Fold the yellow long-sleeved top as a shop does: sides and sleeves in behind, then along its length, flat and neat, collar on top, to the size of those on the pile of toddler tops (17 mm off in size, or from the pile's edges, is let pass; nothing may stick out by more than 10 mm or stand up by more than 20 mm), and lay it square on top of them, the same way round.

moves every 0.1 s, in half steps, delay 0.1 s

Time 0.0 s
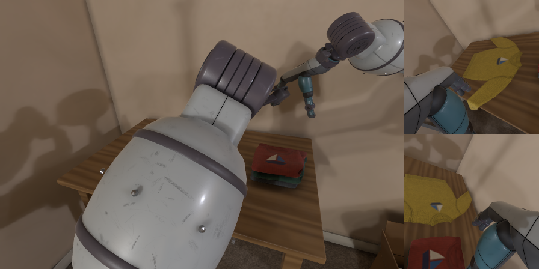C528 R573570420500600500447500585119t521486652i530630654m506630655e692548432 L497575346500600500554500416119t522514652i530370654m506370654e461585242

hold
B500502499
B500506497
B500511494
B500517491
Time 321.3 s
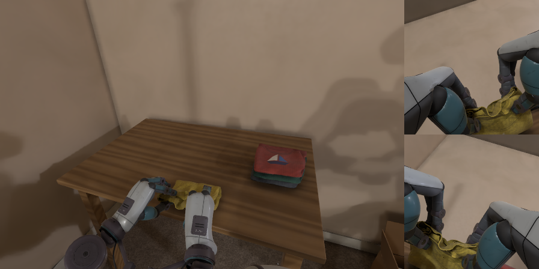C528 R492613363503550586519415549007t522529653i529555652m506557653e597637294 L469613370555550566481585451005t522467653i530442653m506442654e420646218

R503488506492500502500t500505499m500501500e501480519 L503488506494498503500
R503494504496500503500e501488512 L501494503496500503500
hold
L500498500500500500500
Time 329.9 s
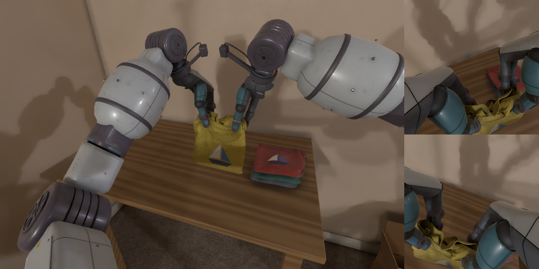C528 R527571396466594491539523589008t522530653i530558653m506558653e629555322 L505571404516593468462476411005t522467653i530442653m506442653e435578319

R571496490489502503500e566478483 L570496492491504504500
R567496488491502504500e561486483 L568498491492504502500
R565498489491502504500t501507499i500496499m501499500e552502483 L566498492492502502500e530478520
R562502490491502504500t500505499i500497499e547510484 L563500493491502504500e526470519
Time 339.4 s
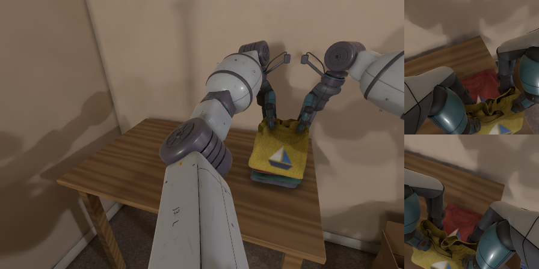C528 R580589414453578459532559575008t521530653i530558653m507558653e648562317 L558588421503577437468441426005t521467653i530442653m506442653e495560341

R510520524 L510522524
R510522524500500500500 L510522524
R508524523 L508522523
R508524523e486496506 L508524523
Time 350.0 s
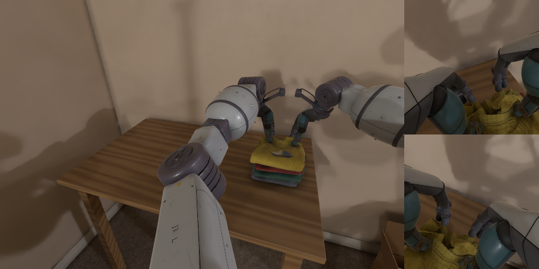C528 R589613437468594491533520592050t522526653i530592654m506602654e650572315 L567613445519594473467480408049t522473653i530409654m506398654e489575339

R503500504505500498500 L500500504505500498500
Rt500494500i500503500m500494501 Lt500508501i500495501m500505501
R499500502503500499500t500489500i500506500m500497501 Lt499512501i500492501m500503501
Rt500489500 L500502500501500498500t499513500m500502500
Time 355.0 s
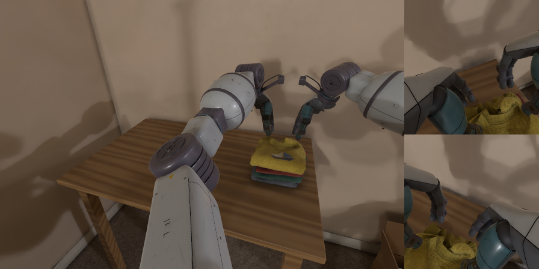C528 R589602432467593487533525591051t521523653i530594654m506594655e653567315 L563603441516593468466475409051t521478653i530406655m506406654e486569339

hold
R499498497t500502500i500499500m500498500 L501498498t500496500i500503500m500502500
R499498497501498498500t500506500i500495500m500494500 L501498498502502501500t500493500i500506500m500505500
R499496497499496497500t500509500i500492500m500491500 L499496497504506502500t500490500i500509500m500508500
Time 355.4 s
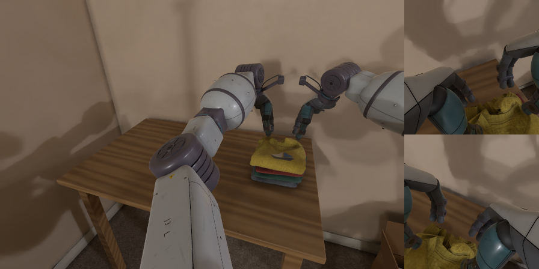C528 R589602432467593487533525591049t521524653i530593654m506593655e653567315 L563602441516593468465475409048t522476653i530408655m506407654e486569339

R497492496499494497500t500511500i500490500m500489500 L500492496504508502500t500490500i500506500m500510500
R495490493500492496500t500503500i500495500m500495500 L500490491505508503500t500497500i500506500m500505500
R494492490501490494500t500502500i500496500m500496500 L501490489505510503500t500497500i500505500m500505500
R493494487499488493500t500499500i500501500m500499500 L501492489507514504500i500503499m499500500
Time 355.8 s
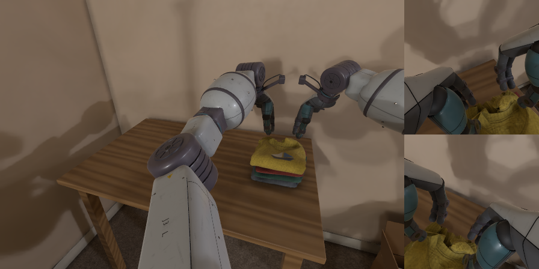C528 R588601431470594485529524593030t521533653i530584654m506583655e653566315 L563601440513595471461478411030t522467653i530416655m506416654e484569339

R493494487500488491500t501505499i500497499m500497499 L502492488507514504500t500493498i500505498m500502499
R493494487500488491500t500501500i500498500m500499500 L501496485506514506500t500499500i500501500m500502500
R491496486501486494500t500501500i500499500m500499500 L501496485507514504500t500498499i500501500m500501500
R491498484501486494500t500506499i500497500m500498500 L501498485507514504500t500495499i500504500m500502500
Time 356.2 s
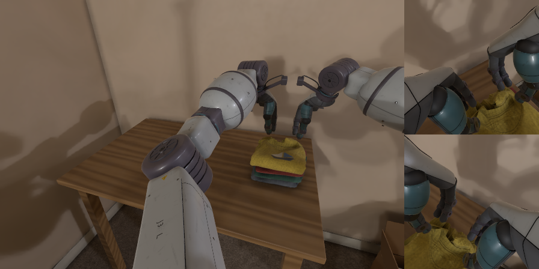C528 R587600428478596483522522595026t522535653i530582654m506580654e653564315 L563599437506597475452481414024t522463653i530420654m506419654e481569338

R491500484502486492500t500501500i500499500m500501500 L500500482507514504500t500502500i500499500m500499500
R490504481502484492500t500502500m500499500 L502502479507516504500t500498500i500501500m500501500
R487508477500482491500t500498501m500501500 L501506478510518503500t500504502i500497501m500500501
R487512477500482491500t500498501 L501510478510518503500t500502501
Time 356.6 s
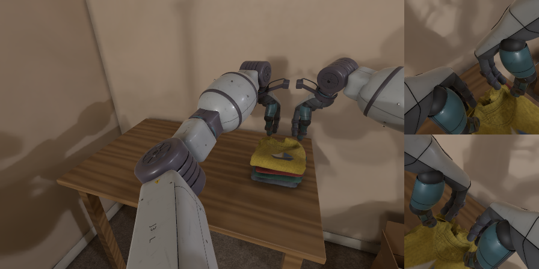C528 R585600424485597482512519597023t522537653i530581654m506580654e655565314 L563600433501598481443485419022t522462652i530421654m506419654e477571337

R488514480502484492500m500501500 L501514478507514504500
R491520486503488495500 L500516484504510502500
R496522491e509504496 L500518491502508501500
R497526496500498500500 L502522496
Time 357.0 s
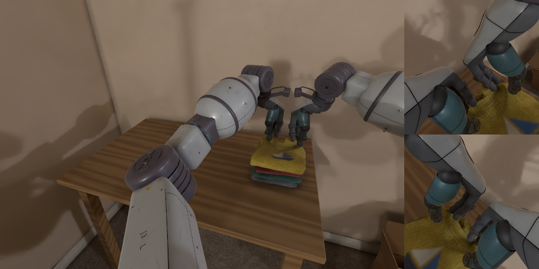C528 R583604420492598483502517598025t521535653i530581654m506581654e657566313 L563603430497599486436488424025t521464653i530420655m506419655e473575336

R500526500 L501528498500500500500e493508496
R500528500 L500528500
R500522500 L499522502
R500516500 L500516500
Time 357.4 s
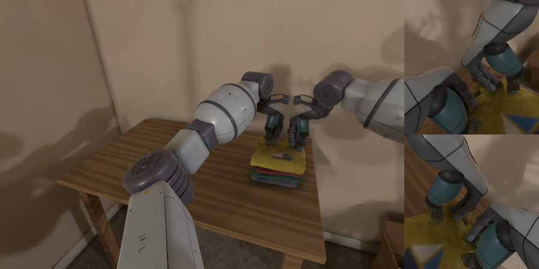C528 R583609420492598483502517598025t521535653i530581654m506581654e657569312 L563608429497599486435488425025t521464653i530420655m506419655e472577336

R500510500 L500510500
hold
R500504500 L500502500
hold
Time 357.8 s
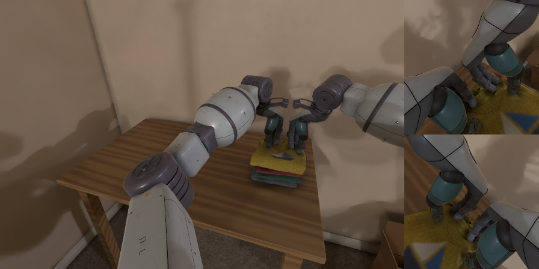C528 R583611420492598483502517598025t521535653i530581654m506580654e657569312 L563610429497599486435488425025t521464653i530420655m506419654e472577335

Lm500500499
hold
Rm500501501
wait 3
Rm500502501
Rt500503499m500499500 Lt500498500i500502500m500501501
Rt500506500i500497501m500495500 L500502500t500495500i500506500m500504501
hold
Rt500504500i500496500m500495500 Lt500495500i500506500m500506500
Rt500505500i500494500m500495500 Lt500496500i500506500m500506500
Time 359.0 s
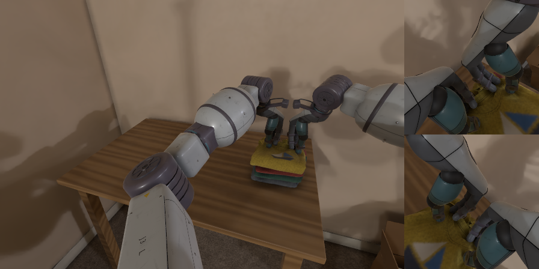C528 R583611420492598483502517598017t522540654i530578655m506576654e657569312 L563610429497599486435488425016t522460653i530425655m506423655e472577335

Rt500505500i500494500m500495500 Lt500496500i500506500m500506500
Rt500505500i500494500m500495500 Lt500496500i500506500m500506500
Rt500506500i500493500m500495500 Lt500495500i500507499m500506499
Rt500506500i500493500m500495500 Lt500495500i500507499m500506499
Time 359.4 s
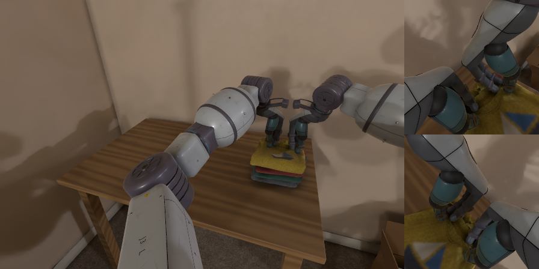C528 R583611420492598483502517598007t522544654i530572655m506571655e657569312 L563610429497599486435488425005t522456653i530432655m506430655e472577335

Rt500506500i500493500m500494500 Lt499495500i500506500m500506500
Rt500507499i500492499m500494500 Lt499495500i500504500m500505500
Rt500508499m500494499 Lt500494500m500505500
Rt500507498i500494498m500498499 Lt500493499m500504499
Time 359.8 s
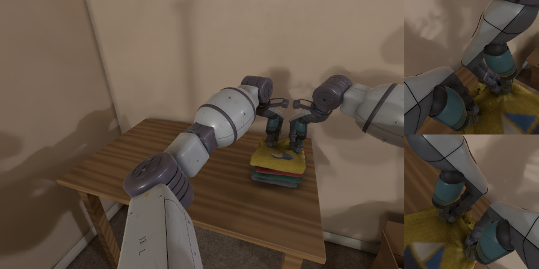C528 R583611420492598483502517598000t521549654i530566656m506564655e657569312 L563610429497599486435488425000t521452654i530437655m506436655e472577335

Rt501513496i500490496m500497498 Lt500493498i499505499m500502499
Rt502518494i499487495m501495498 Lt501487496i499510497m500504498
Rt502519494i499486495m501495498 Lt502481493i499514495m500506497
Lt502480493i499514495
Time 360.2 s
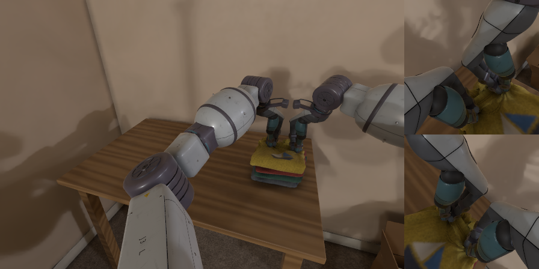C528 R583611420492598483502517598000t520553653i530564655m506561654e657569312 L563610429497599486435488425000t521450654i530437655m506439654e472577335

Rt503517494 L500502500
Rt503518493i499486494m500496497
hold
Rm500496498
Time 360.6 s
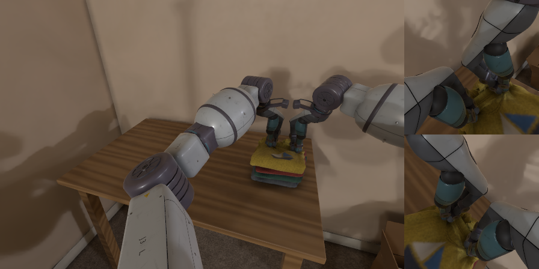C528 R583611420492598483502517598000t520554653i531563655m506561653e657570312 L563610429497599486435488425000t520449654i530438655m505441653e472578335

hold
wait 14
R500498500
R500494500 L499496502
R500490500 L499490502
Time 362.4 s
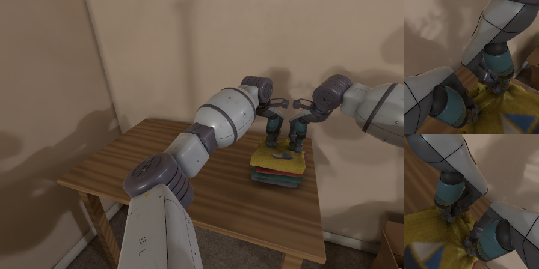C528 R583611420492598483502517598000t520554653i531564655m506561654e657569312 L563610429497599486435488425000t520449654i530438655m505441653e472577335

R500486500 L500486500
R500484500 L500486500
R499484502 L500484500
R499484502 L500484500
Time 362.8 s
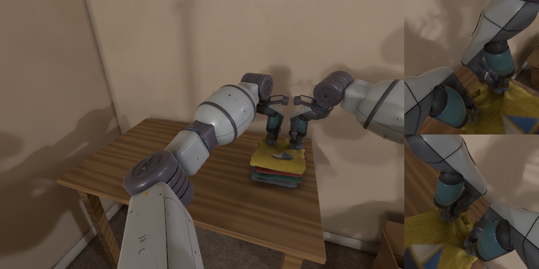C528 R583607420492598483502517598000t520554653i531564655m506561654e657568313 L563607429497599486435488425000t520449654i530438655m505441653e472576336

R500484500 L502486501
R500488500 L502490501
R502494501 L500494500
R500498500 L500498500
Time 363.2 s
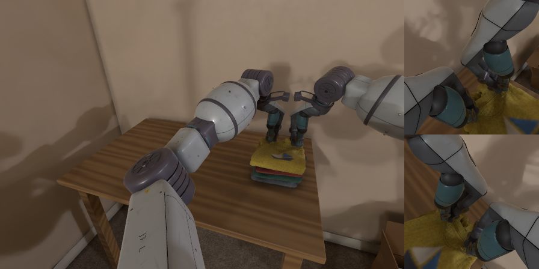C528 R583605420492598483502517598000t520554653i532564655m506561654e656567313 L563605429497599486435488425000t520449654i530438655m505441653e473575336

Lt501499499i500497500m500494501
R500500500t501498500i498500499m500504501 L500500500
hold
Rt501498500
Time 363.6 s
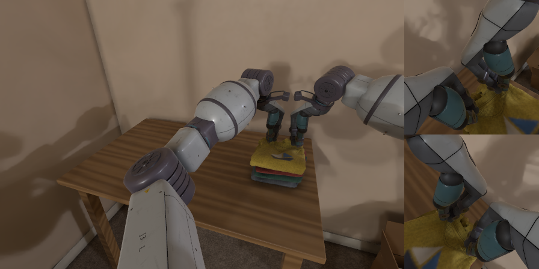C528 R583605420492598483502517598000t520552653i530566655m506563654e656567313 L563605429497599486435488425000t520452654i530438655m505436654e473575336

Rt501504499i499496499m500500499 Li500498500
Rt501502499i500497499m500499499 Lm500501500
Rm500499500
hold
Rt502503499i500497499 Li501497500
Li501497500
Ri500498499 Li501497500
Lt501497499i500496500
Li500496500
Li500496500
Li500497500
Lt501496499
hold
Rt501502499 Li501497500
Li501497500
Li501497500
Li500496500
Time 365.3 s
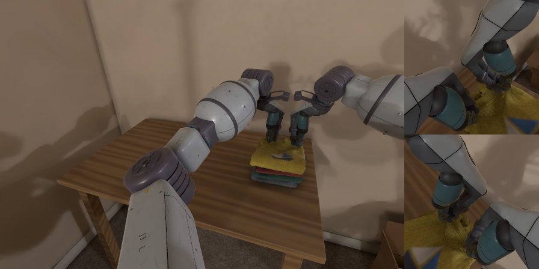C528 R583605420492598483502517598000t520552652i530565655m506564654e656567313 L563605429497599486435488425000t519452653i531439654m505436654e473575336

Li500496500
Lt501497499i500496500
Li501496500
Li501496500
Li501497500
Lt501496499i500497500
hold
Li500496500
Li500496500
Lt501497499i501496500
Li501496500
Li501496500
Ri500498500 Li500496500
Lt501496499i500496500
Li500496500
Li501496500
Li501496500
Lt501497499i501496500
Li500496500
Li500496500
Li500496500
Li501497500
Li501497500
Li501496500
Li500496500
Li500496500
Ri500499499 Li500496500
Li501496500
Li501496500
Li501496500
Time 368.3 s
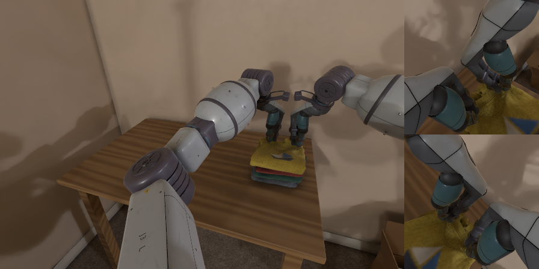C528 R583605420492598483502517598000t520552652i531565655m506564654e656567313 L563605429497599486435488425000t519452653i531439654m505436654e473575336

Li500496500
Li500496500
Li500496500
Li501496500
Li501496500
Li501496500
Li500496500
Li500496500
Li500496500
Li501496500
Li501496500
Li501496500
Li501496500
Ri500498499 Li500496500
Li500496500
Li500496500
Li501496500
Li501496500
Li501496500
Li500496500
Li500496500
Li500496500
Li501496500
Li501496500
Li501496500
Li501496500
Lt500497499i501496500
Li500496500
Li500496500
Lt501497499i500496500
Li501496500
Li501495500
R501498498501498498500t501496500i500504501m500505500 L500498500501502498500t501503500i501496500m500495501
R501496498504494497500t501484501i501517502m500514501 L497494501504504497500t500516501i502480502m500483501
R502492496507490499500t501475501i500520501m500519500 L494490499506508497500t500525501i500478501m500477501
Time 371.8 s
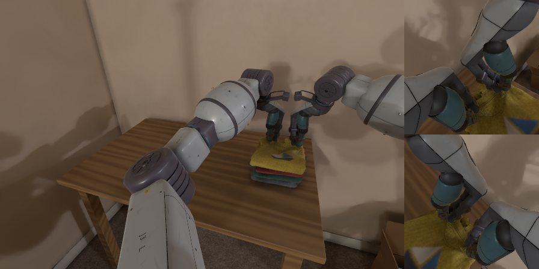C528 R583605420493598483501517599000t520550652i531567655m506566654e657566313 L563604430498599487434489425000t520452652i532435655m505434655e472575336

R505490496512486499500t500478500i499520499m500521500 L491488500507512495500t500522500i500477500m501484499
R506488494516482500500t500487500 L489484499509514491500t501512499i498486498m501488499
R509488491520478501500m500508500 L485480499512518490500i499493499
R510486490521474502500e550510470 L480480499514520487500i499498500m500496500
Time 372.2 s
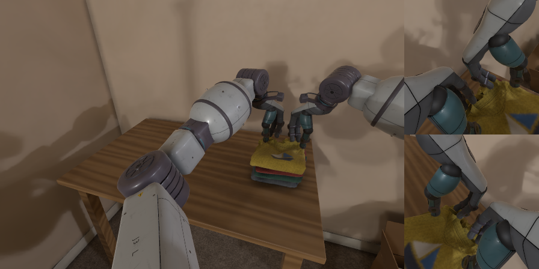C528 R584602419495600493489507599043t521526653i530589654m506589654e664568309 L561601430502600493427497431045t520475653i531409655m506412654e467577334

R513486489523472503500 L478482499515522485500t501500500
R514490487525470504500 L478486499514524482500i499501500
R516494486526472507500 L478488499515524481500t501499501e464520483
R518498487525472509500 L476498498513522480500e466526482
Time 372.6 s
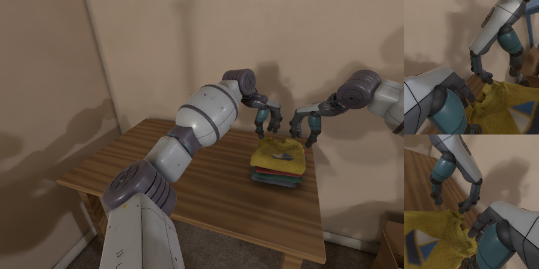C528 R587600417493599510468489594045t521525653i530590654m506590654e675572301 L557597430513599503417512445046t521476653i530409655m506410654e460582331

R518500487525472509500 L473500499513522480500
R519504485524472510500 L473504499511522479500t500499500i500501500
R521506486523472512500 L470504502510522478500
R524508485524472515500 L468506501510522476500
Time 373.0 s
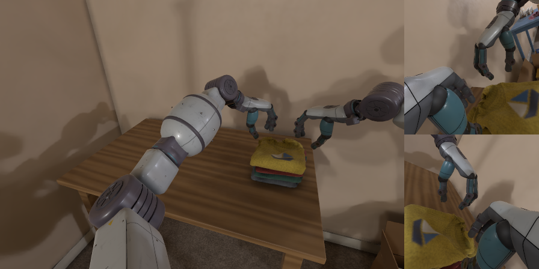C528 R590599415485596524453472584045t521525653i530591654m506590654e682578294 L553597430527596510413528460045t521475653i530409655m506410654e455587328

R522510484523472517500 L469508499510520476500
R525514484520474518500 L469510499509520475500
R526514485519474519500 L468510501507522474500
R525518486519476519500 L468514501505520473500
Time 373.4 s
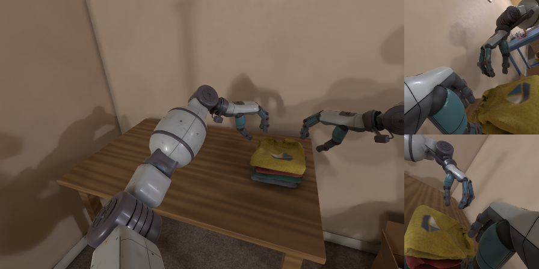C528 R595601412467587536441451564045t521525653i530591654m506590654e690590283 L546598430547587512415549479044t521474653i530410655m506410654e454597324

R524518488517478518500 L470516502504518475500
R522516489512480516500 L475516500504514480500
R516514491509484514500e488548484 L482510500501512485500
R510510494506490510500 L487510500499508488500
